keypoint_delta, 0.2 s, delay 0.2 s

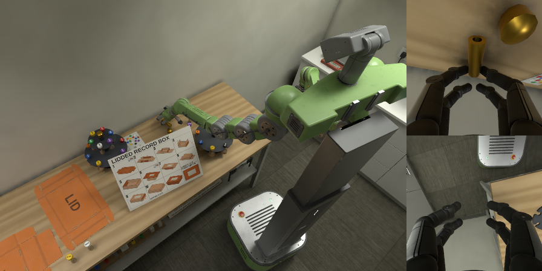R 593 1176 1138, 0 100 0, -90 0 -44, 46, tips 18 -31 146, 18 31 147, -18 31 147, -18 -31 147. L -204 1288 1127, -52 79 32, -52 0 -86, 17, tips 18 16 146, 18 -17 146, -18 -11 145, -18 11 145. Base. Camera 1324, 3 79 61, 100 -4 0

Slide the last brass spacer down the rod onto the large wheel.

R500500500505500502496500498t500500500i500500500m500500500r500500500 L510472493509500512493501486t500497499i500506498m500500500r500500500 B500500500
